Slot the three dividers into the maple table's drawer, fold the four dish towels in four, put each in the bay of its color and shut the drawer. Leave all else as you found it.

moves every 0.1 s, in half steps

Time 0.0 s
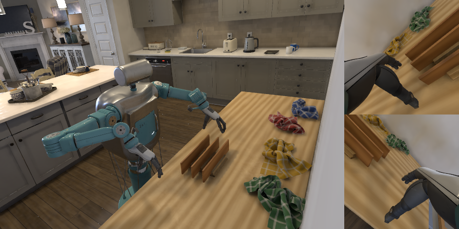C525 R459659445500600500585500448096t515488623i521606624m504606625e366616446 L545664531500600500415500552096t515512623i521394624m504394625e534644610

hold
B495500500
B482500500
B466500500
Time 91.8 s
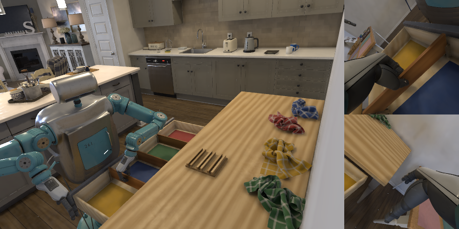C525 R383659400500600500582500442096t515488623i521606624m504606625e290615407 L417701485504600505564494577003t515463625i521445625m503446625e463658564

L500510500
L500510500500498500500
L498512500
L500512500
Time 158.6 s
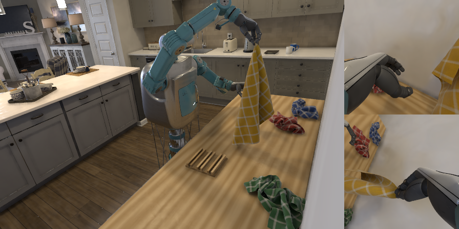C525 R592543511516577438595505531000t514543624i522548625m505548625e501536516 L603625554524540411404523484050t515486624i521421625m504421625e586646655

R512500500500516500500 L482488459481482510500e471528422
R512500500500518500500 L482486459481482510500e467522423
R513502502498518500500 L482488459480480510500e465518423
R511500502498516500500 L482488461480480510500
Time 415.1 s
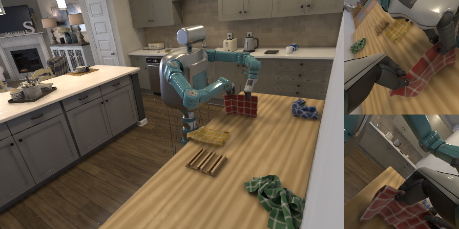C525 R593653626520594529554465577000t513535625i519549625m504552626e517620549 L620653608518595527554468577000t515464625i523451625m505450625e631599684

R477522466506500497500 L477520466
R475520466504500497500 L477520466502500498500
R476520468504500499500 L477520466502500498500
R478522468504500499500 L477520466502500498500
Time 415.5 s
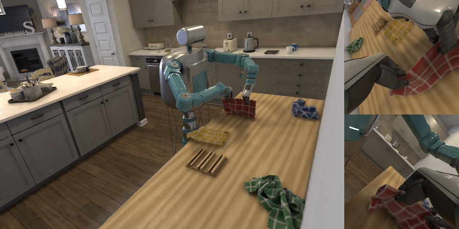C525 R588657619522592532553461575000t513535625i519549625m504552626e507622547 L615657601520594529554465577000t515464625i523451625m505450625e626601675

R478524468 L478522468502500498500
R478526468502498500500 L480526469
R480528469 L480528469502500500500
R480528471502500498500e467502496 L480528471
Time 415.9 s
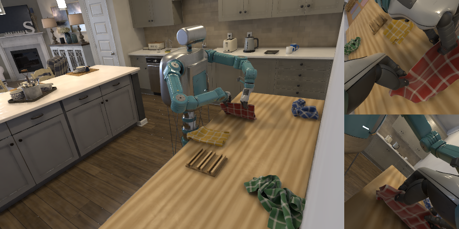C525 R583663612523592533552460575000t513535625i519549625m504552626e499624546 L610663594521593530553463576000t515464625i523451625m505450625e621603668

R480530471 L480528471502502498500
R480532471502500500500 L481530473
R481532473 L481532473
R481534475502500500500 L483534473
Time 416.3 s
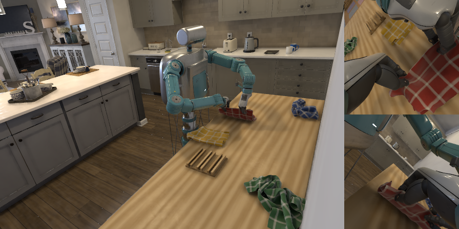C525 R579670606524591534552458575000t513535625i519549625m504552626e492625546 L606669588522593531554462576000t515464625i523451625m505450625e615607661

R483534475 L483534475502500498500
R483536477 L483536477
R483536477502500500500 L485536476
R484536479 L486536478
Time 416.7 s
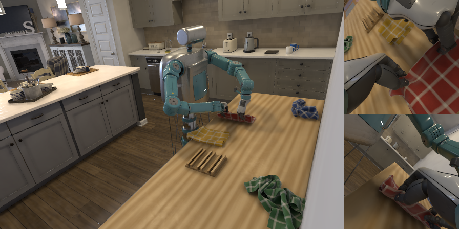C525 R575677601524590536552457574000t513535625i519549625m504552626e488628548 L603677583522592532553461575000t515464625i523451625m505450625e606610655

R486536480 L486536478
R488534482500500498500 L488534482
R491526485 L491526487
R494518491500500500500 L494516491
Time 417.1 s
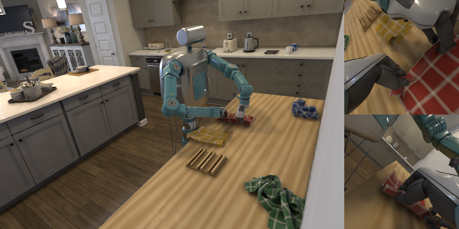C525 R573683598525590536551456574000t513535625i519549625m504551626e485630549 L600684580522592532553461575000t515464625i523451625m505450625e598613650

L497508496
L500502498502500500500
hold
L500500500
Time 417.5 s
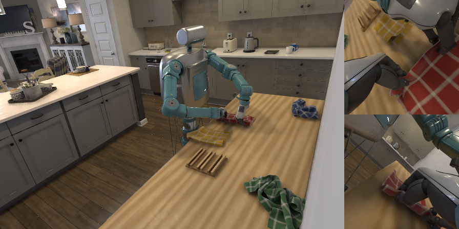C525 R573684598525590536551456574000t513535625i519549625m504551626e485631550 L600684579523592532553461575000t515464625i523451625m505450625e595613648

hold
hold
Li497512495
R498498500t503513495i502496498m501499498 L500498500t502487495i498504498m499499498
R500496500t502499499i502511502m500511500 L500496500t501502499i499488502m499489500
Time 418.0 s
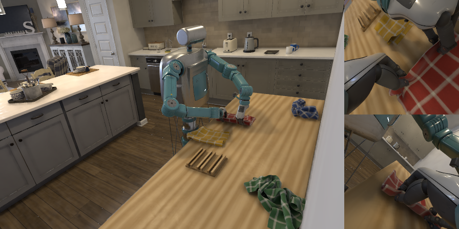C525 R573684598525590536551457574001t513534625i520549625m504553626e485630549 L600684580523592532553461575000t514464625i522450625m504448625e596613649

R500496500t502489499i502521500m500518499 Lt501512499i500481500m500485500
Rt502487500i501522501 Lt501514499i499479500m500482500
Ri500516499m500511500 Lt500512500i500485499m500488500
Rt500495500i500508499 Lt500505500i500493499
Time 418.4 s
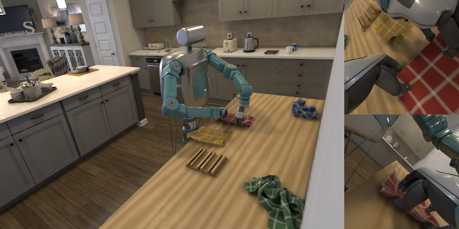C525 R573683598525590536551457574031t515523624i521569626m504569625e485630549 L600683579523592532553461575031t515476624i521431626m504431625e596613649

Ri500502499 L500498500
hold
hold
hold
R500496498 L500496498
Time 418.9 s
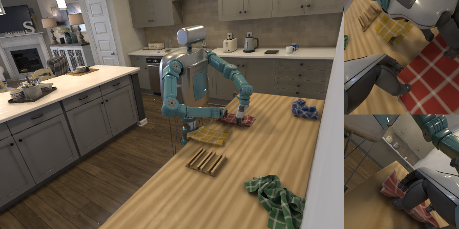C525 R573683598525590536551457574034t515522624i521571625m504572625e485630549 L600683579523592532553461575034t515478624i521429625m504429625e596613649

R497490494 L497492496
R494482491 L494482491
R491476487 L492474489
R491470485 L492470489
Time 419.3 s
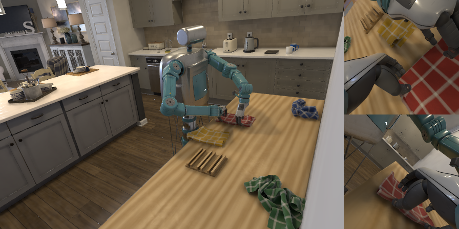C525 R572679595525590536552457574034t515522624i521571625m504572625e483628548 L599679578523592532553461575034t515478624i521429625m504429625e595611647

R493466483498500500500e491472487 L494468491498500502500
R498462480494500503500 L499462496493500505500e536478516
R504458479491500508500 L503458504487498509500e564484535
R512454475486500511500 L511454514484498511500
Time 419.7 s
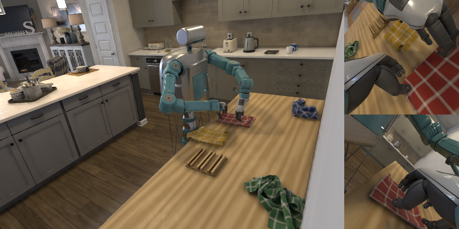C525 R571671591521593531553462576034t515522624i521571625m504572625e482622545 L598671577518595526554468577034t515478624i521429625m504429625e602607650

R519450472482500512500 L516450519478500514500
R521448470484504513500 L519450525476498515500
R521452472488508512500 L521452526478494514500
R521460472493512507500 L528458527481490510500
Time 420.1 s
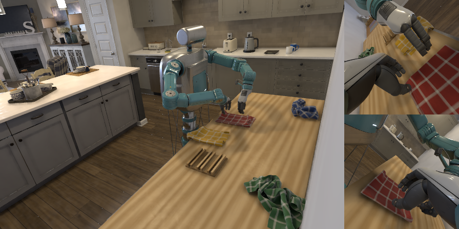C525 R575660585514597521559475577034t515522624i521571625m504572625e487615542 L602660582509599511554486583034t515478624i521429625m504429625e617607664

R521466472499518504500 L532466529485486505500
R521472472505526503500 L536472530488480500500e542488559
R519476474510530500500 L539478531489476498500e538486558
R519478474512532498500 L541480533489476498500e531490557
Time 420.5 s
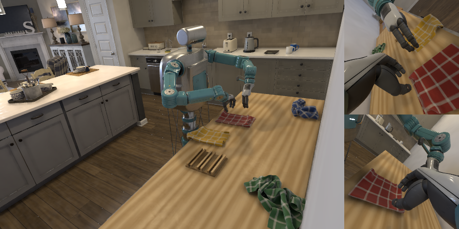C525 R580655579517596522573473563034t515522624i521571625m504572625e486613541 L610655588508600502541495591034t515478624i521429625m504429625e627605677

R519478472512532498500 L541478533489476498500e527490556
R519478474512532498500 L541478531491474498500
R517480474512532498500 L541480531491474496500
R517480474512530498500 L541478531491476496500
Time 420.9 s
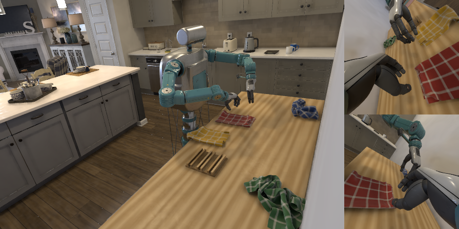C525 R584650573523594526585467542034t515522624i521571625m504572625e483611541 L619650594511599497523501597034t515478624i521429625m504429625e632603689

R517480474512530498500 L541478531489476496500
R519478474514532497500 L541478531489474498500
R520480476514532497500 L541480531491474498500
R518480476512532498500 L541480531491476496500
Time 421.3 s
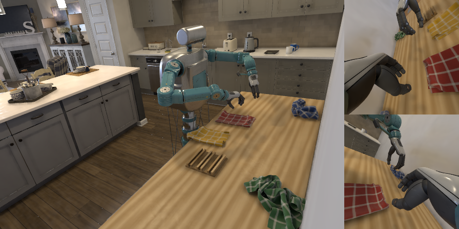C525 R588646568530591528591463521034t515522624i521571625m504572625e481609541 L627646600513599492507507599034t515478624i521429625m504429625e635602699

R517480474512532498500e495482497 L541480531491476496500
R519480474512532498500 L541478531491476496500
R519480474512532500500 L541478531489474496500
R518480476512532500500 L541480531489474498500
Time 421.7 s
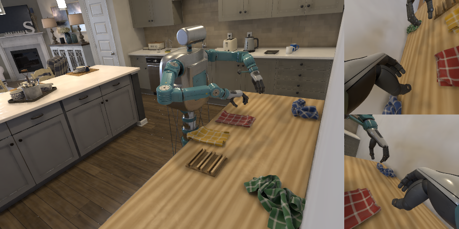C525 R593641562539588528592462493034t515522624i521571625m504572625e480606541 L637640607519597487487516598034t515478624i521429625m504429625e636602708

R518478476512532498500 L539480531491476498500e502492532
R518480476512530498500 L538480527491476496500
R516480477512528498500 L535482526491478496500
R513486483508522499500 L528486521493484497500
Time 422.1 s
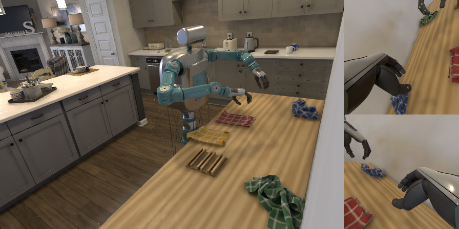C525 R596636557546585526588462471034t515522624i521571625m504572625e481607541 L645636613523596484471523593034t515478624i521429625m504429625e636601715

R508490490506514499500 L517492513496490499500
R505494495502508500500 L507496505
L502498502500498500500
R500502500500500500500
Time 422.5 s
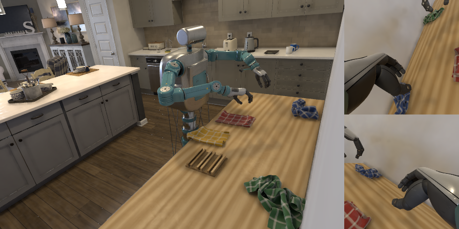C525 R597635556547585525586462466034t515522624i521571625m504572625e482608541 L647635614524596483468524592034t515478624i521429625m504429625e636601717

hold
hold
hold
B501507500
B503518500
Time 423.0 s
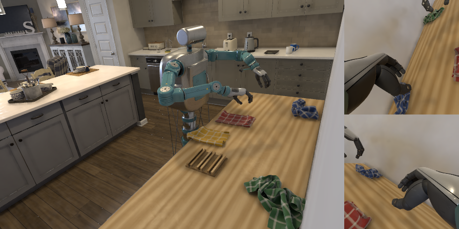C525 R597636556547584526586462466034t515522624i521571625m504572625e482608542 L647635614524596483468524592034t515478624i521429625m504429625e637601717

L503502504 B505531500
B507542500
B509551500
B510557500
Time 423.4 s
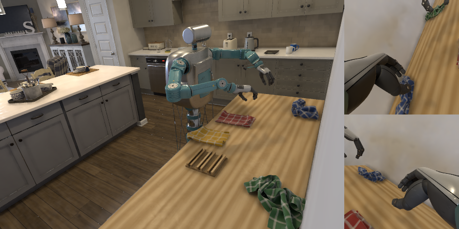C525 R610636569547584526586462466034t515522624i521571625m504572625e495608554 L659635627524596483468524592034t515478624i521429625m504429625e649601730

B510561501
B510562501
B510559500
B509554500
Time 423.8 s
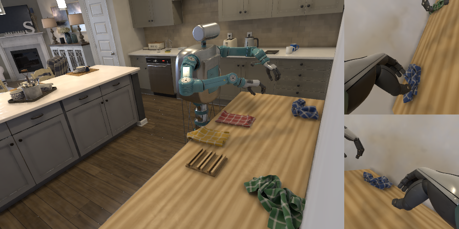C525 R630636589547584526586462466034t515522624i521571625m504572625e514608573 L679636647524596483468524592034t515478624i521429625m504429625e668601750

B508547500
B506537500
B504526500
B502514500
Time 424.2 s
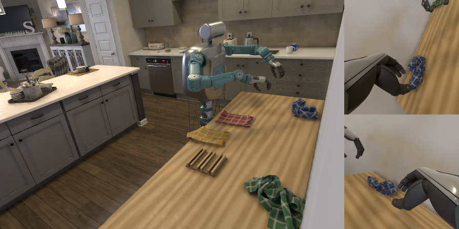C525 R642636601547585525586462466034t515522624i521571625m504572625e527608586 L691636659524596483468524592034t515478624i521429625m504429625e680601762

hold
hold
hold
hold
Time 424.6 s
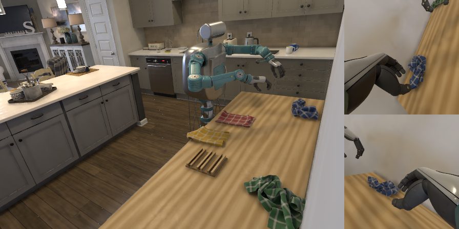C525 R642636602547584526586462466034t515522624i521571625m504572625e527608586 L692635660524596483468524592034t515478624i521429625m504429625e681601763

hold
hold
hold
L507508497498496500500t500503500i500497500m500497500
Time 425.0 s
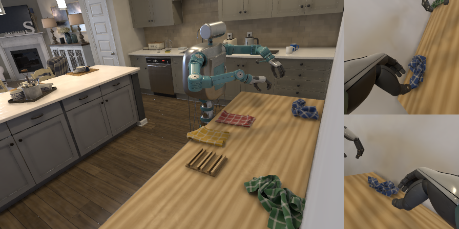C525 R643636602547584526586462466034t515522624i521571625m504572625e527608586 L692636660524596483468524592034t515478624i521429625m504429625e681601763

L517518493498492500500t500508500i500491500m500491500
L530534484496488501500t500512500i500487500m500487500
L542546476494482501500t500510500i500490500m500490500
L550554474492478501500
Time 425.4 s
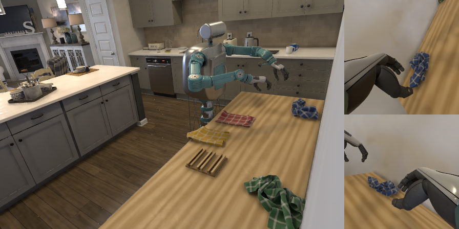C525 R643636602547584526586462466034t515522624i521571625m504572625e527608587 L698642657525595483459526588056t515488624i521417625m504417625e681606759

L552556474492476501500
L554556471492476501500
L554556471490476502500
L554556471490476502500
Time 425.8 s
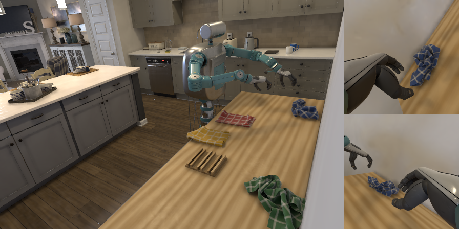C525 R643636602547584526586462466034t515522624i521571625m504572625e527608587 L709654651526595482444530578060t515490624i521416625m504416625e678614751

L552556472492476501500e483530454
L550554474492478501500e482526450
L546550475492480500500e480524451
L537538481494484499500
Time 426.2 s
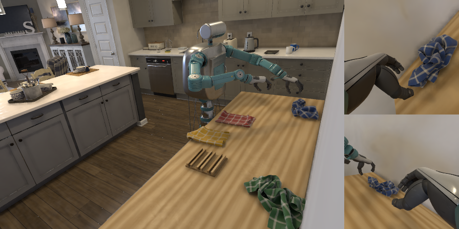C525 R643636602547584526586462466034t515522624i521571625m504572625e527608587 L720665645527594481432533566060t515490624i521416625m504416625e674619741

L524524487496490499500
L511512494498494500500
hold
hold
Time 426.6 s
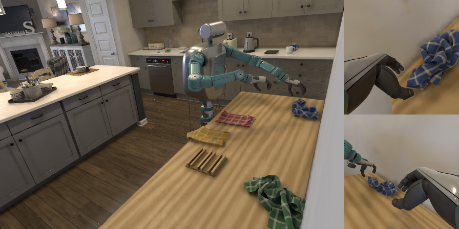C525 R643636602547584526586462466034t515522624i521571625m504572625e527608587 L723669643528594481429534562060t515490624i521416625m504416625e673621737

hold
hold
L502504500
L504510499
L505518495
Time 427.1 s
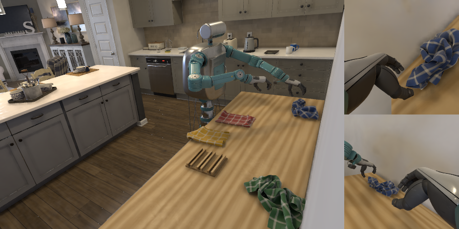C525 R643636602547584526586462466034t515522624i521571625m504572625e527608587 L724670643528594481429534562060t515490624i521416625m504416625e672621737

L507524495
L509530492
L511534492
L511532494
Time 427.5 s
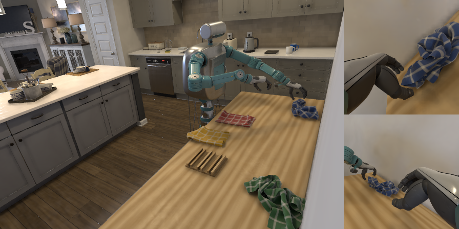C525 R643636602547584526586462466034t515522624i521571625m504572625e527608587 L726677641528594481429534562060t515490624i521416625m504416625e670624733

L509528494
L505520495
L503512495
L502506498
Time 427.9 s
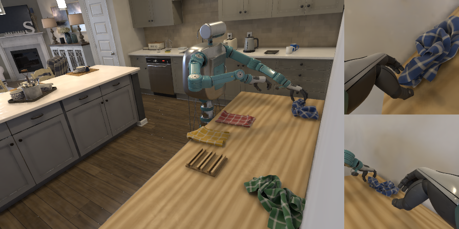C525 R643636602547584526586462466034t515522624i521571625m504572625e527608587 L727681640528594481429534562060t515490624i521416625m504416625e668625729

hold
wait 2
Lt500493500i500505500m500505500
hold
Li500505500m500505500
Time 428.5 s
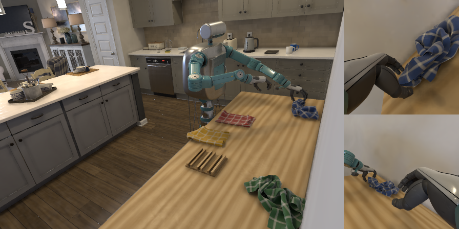C525 R643636602547584526586462466034t515522624i521571625m504572625e527608587 L727681640528594481429534562052t515486624i521419625m504419625e667625729

Lt500496500i500505500m500505500
Lt500497500i500505500m500505500
Lt500497500i500505500m500505500
Lt500497500i500505500m500505500
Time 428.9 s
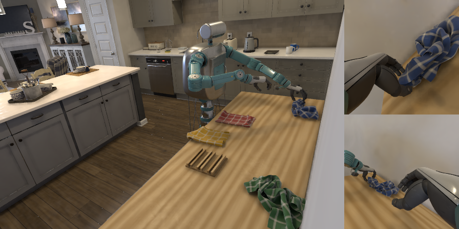C525 R643636602547584526586462466034t515522624i521571625m504572625e527608587 L727681640528594481429534562043t515482624i521424626m504424625e667625729

Lt500496500i500505500m500505500
Li500505500m500505500
Lt500496500i500506500m500505500
Lt500496500i500506500m500505500
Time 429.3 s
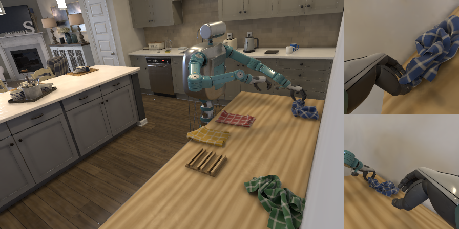C525 R643636602547584526586462466034t515522624i521571625m504572625e527608587 L727681640528594481429534562032t515478624i521431626m504431625e668625729

Lt500496500i500506500m500505500
Lt500496500i500506500m500505500
Lt500496500i500506500m500505500
Lt500496500i500506500m500505500
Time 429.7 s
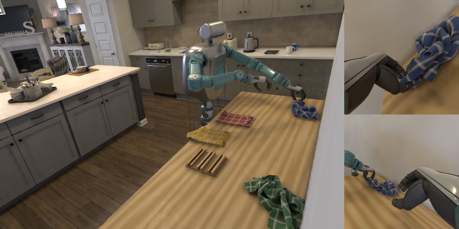C525 R643636602547584526586462466034t515522624i521571625m504572625e527608587 L727681640528594481429534562022t516474624i521438626m504436625e668625729

Lt500496500i500506500m500505500
Lt500495500i500506500m500505500
Lt499495500i500507500m500505500
Lt499495500i500507499m500505500
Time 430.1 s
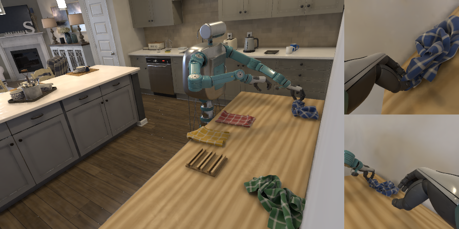C525 R643636602547584526586462466034t515522624i521571625m504572625e527608587 L727681640528594481429534562009t515469625i521445626m504443625e667625729

Lt500495500i500508498m500505500
Lt500494500m500506500
Lt500494500m500506500
Lt500493499m500506499
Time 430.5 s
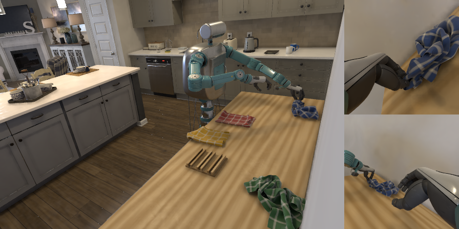C525 R643636602547584526586462466034t515522624i521571625m504572625e527608587 L727681640528594481429534562001t515466625i522451625m504448626e667625729

Lt500495499i499501500m500502499
Lt501487496i499507497m500504497
Lt502481493i498512495m501506496
Lt502476491i498514494m501508496
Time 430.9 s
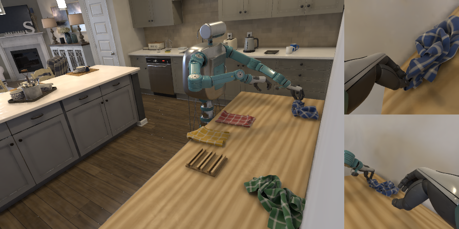C525 R643636602547584526586462466034t515522624i521571625m504572625e527608587 L727681640528594481429534562000t515465625i521452625m504450626e667625729

hold
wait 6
L500494500
L500488500
L502478500
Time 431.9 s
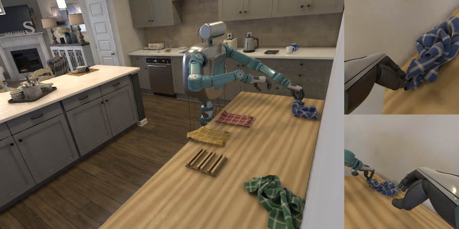C525 R643636602547584526586462466034t515522624i521571625m504572625e527608587 L727680640528594481429534562000t515465625i521452625m504450626e668625730

L500470500
L498464500
L498462500500500498500
L494456499
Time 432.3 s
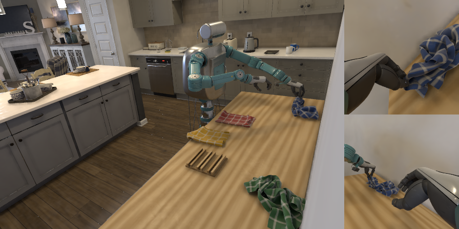C525 R643636602547584526586462466034t515522624i521571625m504572625e527608587 L727672640528594480429534562000t515465625i521452625m504450626e670622732

L492452500500502498500e517478517
L488448500500502498500e517474517
L484444499500502498500
L481438497499502496500
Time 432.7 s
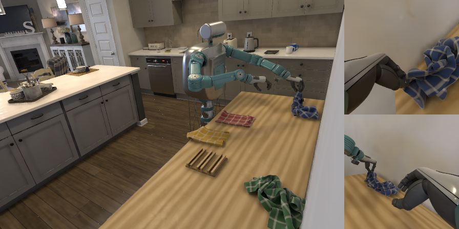C525 R643636602547584526586462466034t515522624i521571625m504572625e527608587 L724661640530593480430536562000t515465625i521452625m504450626e673618735

L479438498499502496500
L477434496497504496500
L475432497497504496500
L475432497499504494500e512472510
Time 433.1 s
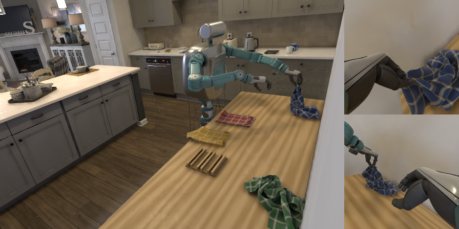C525 R643636602547584526586462466034t515522624i521571625m504572625e527608587 L719647639532592477433539563000t515465625i521452625m504450626e676614738

L473432497499504494500e511468506
L473432497499502496500
L475430497499502496500
L473432497499504494500
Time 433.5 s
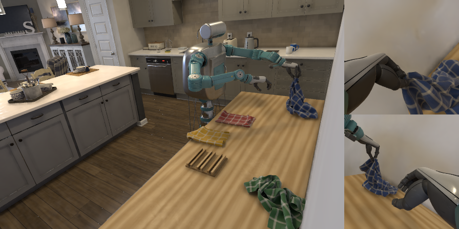C525 R643636602547584526586462466034t515522624i521571625m504572625e527608587 L714634639535591476436542564000t515465625i521452625m504450626e678607739

L475432497497504494500
L475432499499504496500
L477430498499502494500e506464497
L477430498499504494500
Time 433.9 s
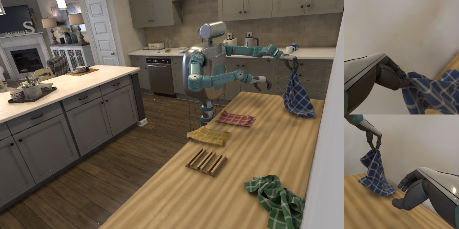C525 R643636602547584526586462466034t515522624i521571625m504572625e527608587 L708617638539588474440546565000t515465625i521452625m504450626e679601739

L480432500499504494500
L482430501499504494500
L482430501499504494500
L484428503497504493500
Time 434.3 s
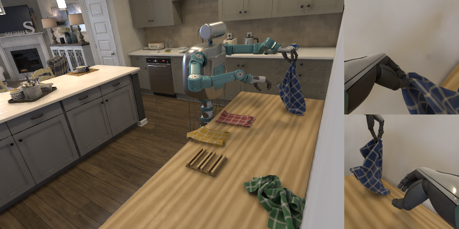C525 R643636602547584526586462466034t515522624i521571625m504572625e527608586 L704603638542586472444549567000t515465625i521452625m504450626e679594738

L485428505497504493500e500462502
L485428505499504492500e498460500
L487428505499504492500e498462498
L486430503499504492500e497466496
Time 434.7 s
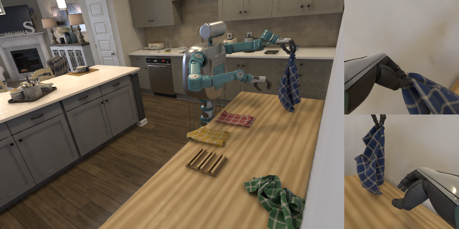C525 R643635602547584526586462466034t515522624i521571625m504572625e527608587 L701587639546583468449554567000t515465625i521452625m504450626e679587738

L487430505499504492500e496462499
L487426505499504492500e494460499
L485426505499504492500
L485432505499504492500
